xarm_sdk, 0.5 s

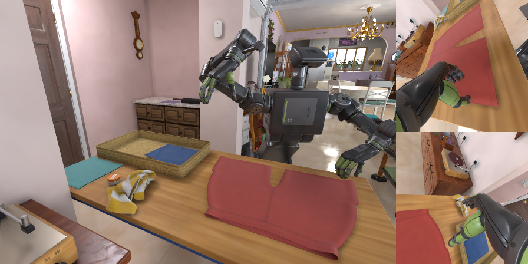R 451 -422 1191, 0 0 -100, 50 -87 0, 96, tips 15 -12 123, 21 106 124, 4 106 125, -13 107 122, -28 104 102. L 385 114 873, 0 0 -100, -5 100 0, 50, tips 15 -15 124, 21 -79 126, 4 -80 125, -12 -80 122, -27 -82 109. Base. Camera 1159 -437 1295, -95 -9 -31, -9 100 -1
right.set_servo_cartesian([451.0, -422.3, 1191.1, -179.9, 0.0, 29.8])
right.set_gripper_position(850)
right.move_thumb(15.0, -12.0, 123.1)
right.move_index(21.1, 105.7, 124.2)
right.move_middle(4.0, 106.3, 125.3)
right.move_ring(-12.5, 106.7, 121.6)
right.move_little(-28.1, 104.4, 102.2)
left.set_servo_cartesian([384.9, 114.0, 873.4, 179.9, 0.0, -177.4])
left.set_gripper_position(438)
left.move_thumb(14.5, -14.6, 124.1)
left.move_index(21.0, -78.7, 125.6)
left.move_middle(4.1, -79.6, 125.3)
left.move_ring(-12.4, -80.0, 121.6)
left.move_little(-27.2, -82.3, 109.1)
base.move(0.0, 0.0, 0.0)

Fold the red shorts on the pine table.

left.set_servo_cartesian([366.6, 123.6, 853.4, 179.9, -0.5, -194.5])
left.set_gripper_position(442)
left.move_thumb(14.7, -14.3, 124.1)
left.move_index(21.0, -79.0, 125.7)
left.move_middle(4.1, -79.8, 124.9)
left.move_ring(-12.5, -79.6, 121.6)
left.move_little(-27.1, -82.1, 109.1)
base.move(0.1, 0.1, 0.0)
